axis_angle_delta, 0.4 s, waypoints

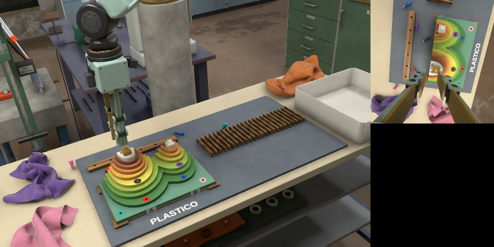R 889 506 183, 1 4 -100, -93 37 1, 32. Camera 116 1029 751, 59 -62 -52, -75 -65 -9

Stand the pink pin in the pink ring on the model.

position: 13.2 2.4 -6.3; rotation: 0.96 -0.17 0.23 21.6; gripper: 2.8
